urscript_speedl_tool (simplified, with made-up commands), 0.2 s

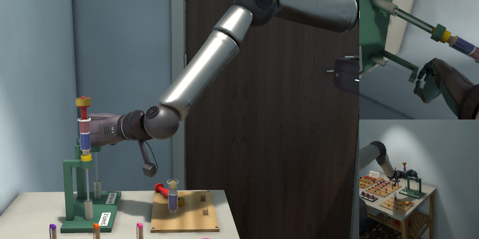R -214 282 1107, -34 27 90, -93 2 -36, 0, tips 18 36 107, 19 54 108, 7 44 68, -10 42 60, -21 40 54. Base. Camera 446, 0 21 98, 100 1 0

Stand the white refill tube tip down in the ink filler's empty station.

speedl(in_tool([-0.038, -0.023, -0.018, 0.06, 0.39, 0.09]), a=5)
rq_move(239)
set_thumb([0.000, -0.008, 0.000])
set_index([-0.002, 0.030, -0.001])
set_middle([0.000, 0.000, 0.009])
set_ring([0.000, -0.003, 0.018])
set_little([-0.002, 0.000, 0.012])
set_base([0.000, 0.000, 0.00])
